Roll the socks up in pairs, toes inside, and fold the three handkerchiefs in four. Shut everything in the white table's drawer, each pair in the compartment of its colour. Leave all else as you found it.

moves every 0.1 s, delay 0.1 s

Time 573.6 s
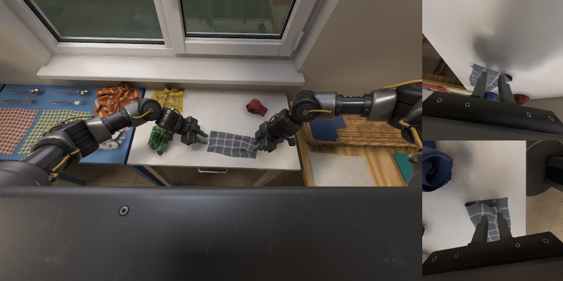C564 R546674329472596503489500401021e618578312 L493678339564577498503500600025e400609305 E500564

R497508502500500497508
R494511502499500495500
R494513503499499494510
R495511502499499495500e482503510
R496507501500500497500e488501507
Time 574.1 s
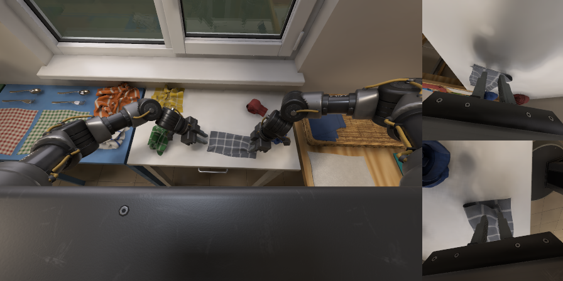C564 R543679330480598502490500401030e611581315 L493678339564577498503500600025e400609305 E500564

R498503501
R500501500
hold
hold
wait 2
R500500498
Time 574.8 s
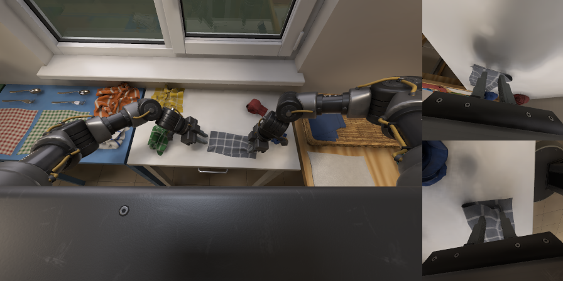C564 R543681330481598502490500401031e608581317 L493678339564577498503500600025e400609305 E500564

R500500497
R500501496
R500503496500499500500
R500504498
R500504501
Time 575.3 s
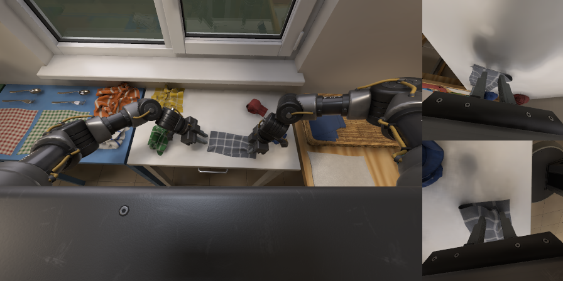C564 R543681329481598502490500400031e608582317 L493678339564577498503500600025e400609305 E500564

R500502503
R500500504
R500500504
R500500503
R500500502
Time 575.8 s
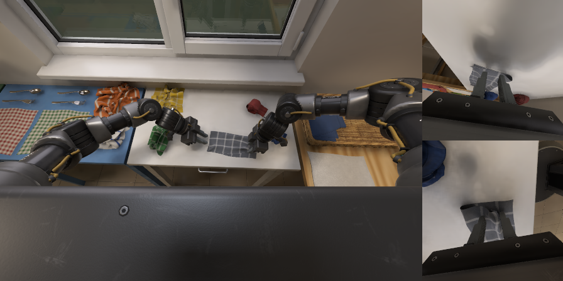C564 R543682330481598502490500400031e608582317 L493678339564577498503500600025e400609305 E500564

hold
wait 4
R500501500
R499502500
R499502499500500500505
R500501498
